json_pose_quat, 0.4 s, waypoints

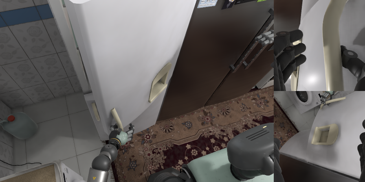R 407 -315 599, -5 78 -62, 44 57 69, 126, tips 0 -75 145, 23 74 147, 0 74 147, -23 74 147. L 442 296 155, 62 -49 -62, 61 79 -1, 48, tips 0 36 144, 23 -34 146, 0 -30 147, -23 -29 147. Camera 70 393 1205, 47 -19 -86, -32 -95 4
{"right": {"position": [0.407, -0.315, 0.599], "rotation": [0.122, -0.191, -0.879, -0.420], "gripper": 0.126, "thumb": [0.000, -0.075, 0.145], "index": [0.023, 0.074, 0.147], "middle": [0.000, 0.074, 0.147], "ring": [-0.023, 0.074, 0.147]}, "left": {"position": [0.442, 0.296, 0.155], "rotation": [0.412, 0.289, 0.852, -0.145], "gripper": 0.048, "thumb": [0.000, 0.036, 0.144], "index": [0.023, -0.034, 0.146], "middle": [0.000, -0.030, 0.147], "ring": [-0.023, -0.029, 0.147]}}

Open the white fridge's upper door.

{"right": {"position": [0.405, -0.314, 0.599]}, "left": {"position": [0.406, 0.345, 0.159], "rotation": [0.410, 0.302, 0.847, -0.151], "gripper": 0.043, "thumb": [0.000, 0.031, 0.145], "index": [0.023, -0.030, 0.146], "ring": [-0.023, -0.030, 0.147]}}
